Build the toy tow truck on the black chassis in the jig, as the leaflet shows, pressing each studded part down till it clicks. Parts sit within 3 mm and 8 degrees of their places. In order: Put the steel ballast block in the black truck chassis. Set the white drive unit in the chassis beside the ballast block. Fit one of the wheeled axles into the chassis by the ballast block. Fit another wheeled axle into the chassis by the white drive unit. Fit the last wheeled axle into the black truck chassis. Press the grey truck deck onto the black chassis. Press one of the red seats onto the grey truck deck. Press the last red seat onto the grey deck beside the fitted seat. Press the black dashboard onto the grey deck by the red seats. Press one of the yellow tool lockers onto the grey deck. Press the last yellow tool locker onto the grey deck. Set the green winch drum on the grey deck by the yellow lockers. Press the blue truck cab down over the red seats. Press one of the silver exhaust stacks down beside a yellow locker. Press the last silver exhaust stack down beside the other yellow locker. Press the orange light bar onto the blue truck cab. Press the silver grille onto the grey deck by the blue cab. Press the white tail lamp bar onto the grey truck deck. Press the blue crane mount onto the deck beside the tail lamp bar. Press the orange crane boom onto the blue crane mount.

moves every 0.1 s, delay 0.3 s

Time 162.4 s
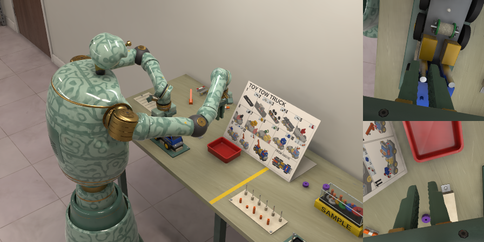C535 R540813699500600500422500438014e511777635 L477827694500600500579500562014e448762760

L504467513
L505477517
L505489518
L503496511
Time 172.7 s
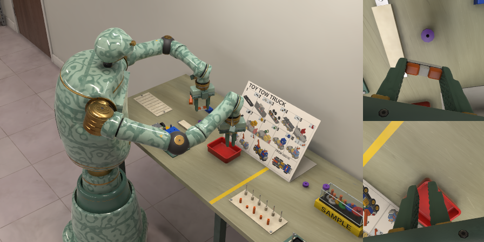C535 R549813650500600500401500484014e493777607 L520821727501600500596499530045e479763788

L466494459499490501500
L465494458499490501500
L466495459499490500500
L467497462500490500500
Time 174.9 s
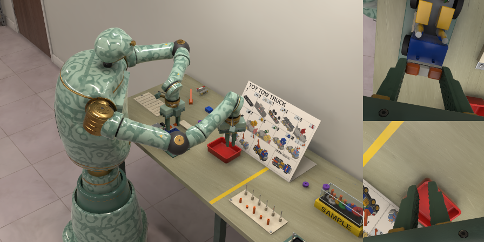C535 R549813650500600500401500484014e492777607 L486819688500600500579500562045e495755760

L499505500
L500506500
L500507500
L500507500
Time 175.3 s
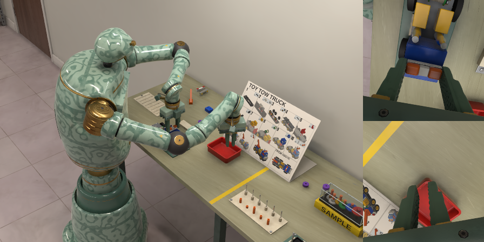C535 R549813650500600500401500484014e493777607 L486822689500600500579500562045e495757761

L500510500
L500513500
L500514501
hold
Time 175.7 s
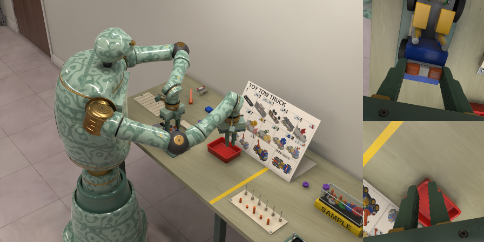C535 R548813650500600500401500484014e492777607 L486823689500600500579500562045e495758760

hold
L501500500
R501500500
hold
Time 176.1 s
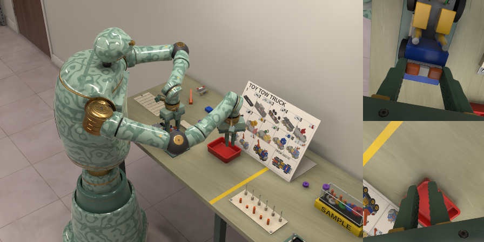C535 R548813650500600500401500484014e492777607 L486824689500600500579500562045e495758760

hold
hold
L501501500
L501502500500500499500
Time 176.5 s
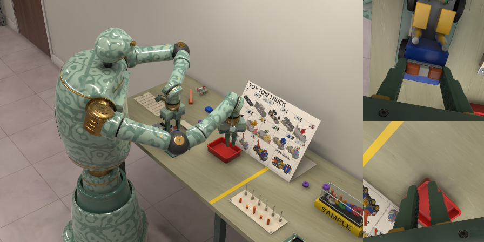C535 R549813650500600500401500484014e493777607 L486824689499600500579500562045e495758760

hold
L501501500500500499510
L501501500500500499507
hold
hold
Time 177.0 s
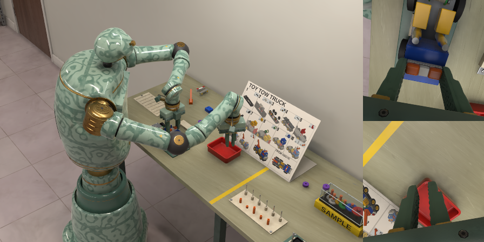C535 R548813650500600500401500484014e492777607 L486824689500600500579500562045e495758760

hold
hold
L499489500
L500479501
L503475510
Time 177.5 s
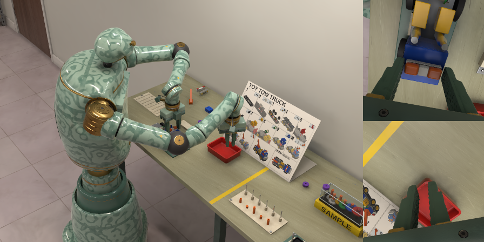C535 R549813650500600500401500484014e492777607 L487824689501600500579499562052e495758760

L507479522
L512489537500499500500
L516500548500499500520
L517506553
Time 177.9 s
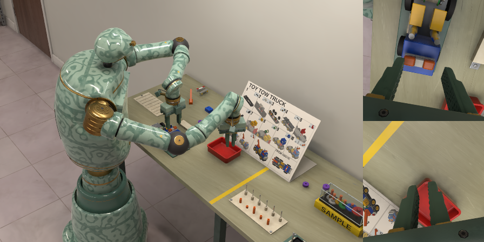C535 R549813649500600500401500484014e492777607 L487816692501600500579499562052e495753762

L518507554e466512546
L518507554501499500500e464512542
L518507555
L518507555
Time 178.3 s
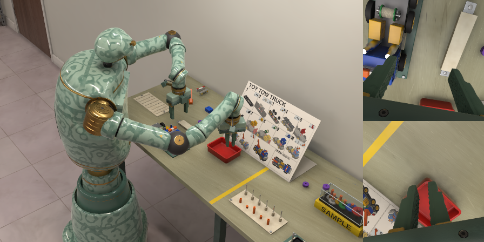C535 R549813650500600500401500484014e492777607 L495816711501600500578500562072e485752781

L518507555
L518506555
L518506554500499500500
L518506553
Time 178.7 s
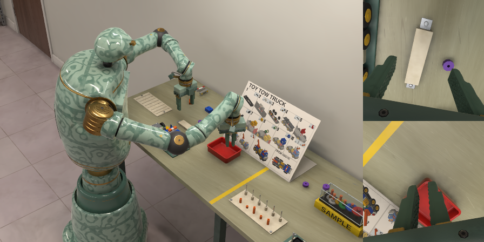C535 R549813650500600500401500484014e492777607 L503819734500600500578500563072e470756797

L518506554
L518506554
L518506554
L518506553501499500500
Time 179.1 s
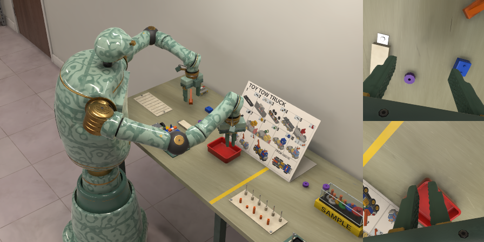C535 R549813650500600500401500484014e492777607 L511822757500600499577500564072e458758805

L518506553
L519506553
L518507552
L517510548
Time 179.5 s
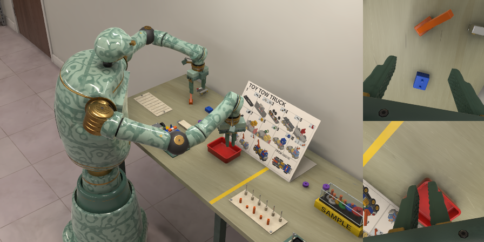C535 R549813650500600500401500484014e492777607 L519825780500600500577501564072e453758807

L515513541
L510517527501499499500
L505517512e507504496
L502511502
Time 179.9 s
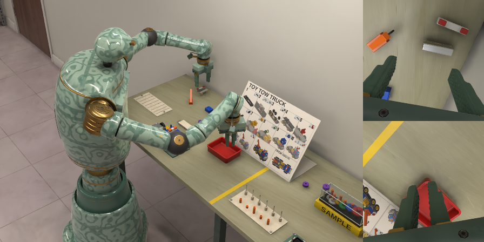C535 R549813650500600500401500484014e492777607 L527828801499600500576501564072e455760806

hold
L500500499
hold
L500501499
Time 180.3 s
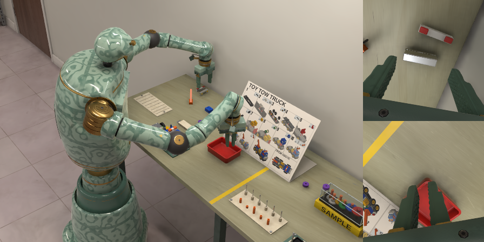C535 R549813650500600500401500484014e492777607 L529834806500600500576500565072e458762804

L501510495499500500500
L501520492
L501523494500499500500
L500521498500499500492
L499515500500500500500
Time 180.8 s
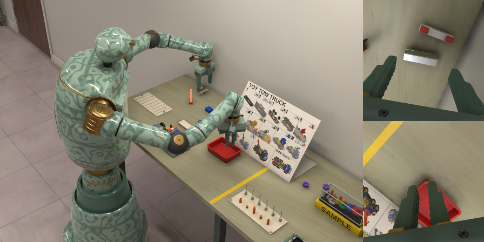C535 R549813650500600500401500484014e492777607 L529836806500600500576500565072e458763804

L500510500
L500506499
L500503500
hold
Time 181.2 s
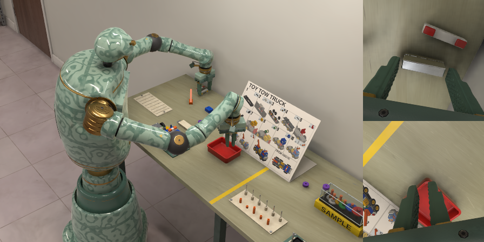C535 R549813650500600500401500484014e492777607 L529845804500600500575500566064e460767802

hold
L499499499500500500460
L499499500500500500460
L499499500500500500460
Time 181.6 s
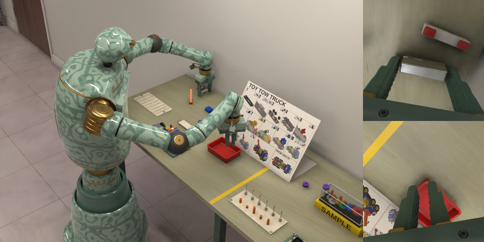C535 R549813650500600500401500484014e492777607 L530847804500600500576500565064e461768802

L500499500500500500490
L500499500500500500490
L500499500500500500490
hold
hold
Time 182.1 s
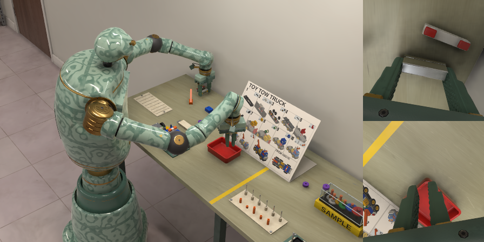C535 R549813650500600500401500484014e492777607 L529846804500600500576500565055e461767802

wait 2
L499490500
L499479499
L498464497
L498456492
L495460483
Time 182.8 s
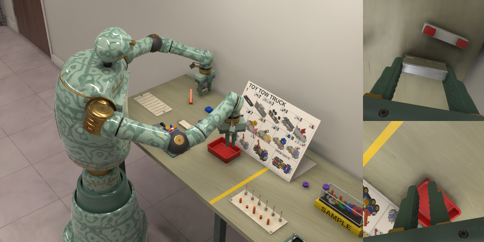C535 R549813650500600500401500484014e492777607 L530844804500600500576500565055e460767802

L492471473500501500500
L489483461
L487490452e498493502
L486494447
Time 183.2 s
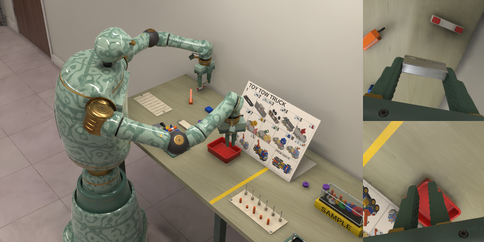C535 R549813650500600500401500484014e492777607 L528828799500600500576500565055e457761805

L486494447
L486494446
L486494446499501501500
L485495446
